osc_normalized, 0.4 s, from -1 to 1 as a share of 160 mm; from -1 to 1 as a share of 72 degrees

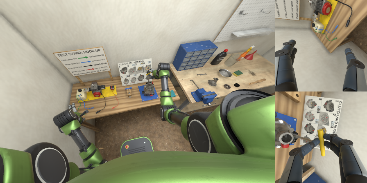R 704 -261 1141, 73 35 -59, 53 26 81, 7, tips 0 -11 144, 12 13 146, -12 13 147. L 424 385 1148, 69 33 -65, -58 -28 -76, 126, tips 0 75 145, 12 -74 147, -12 -74 147. Base. Head -12 58. Camera 99 -14 1834, 52 -11 -85, -21 -98 0

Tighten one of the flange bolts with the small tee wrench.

[0.071, 0.002, 0.004, -0.003, -0.004, -0.655, 1.00, 0.000, 0.000, 0.000, 0.000, 0.000, 0.000, 0.000, 0.000, 0.000, 0.001, 0.002, -0.001, 0.000, 0.000, 0.000, -1.00, 0.000, 0.000, 0.000, 0.000, 0.000, 0.000, 0.000, 0.000, 0.000, 0.000, 0.000, 0.000, 0.000, 0.000]
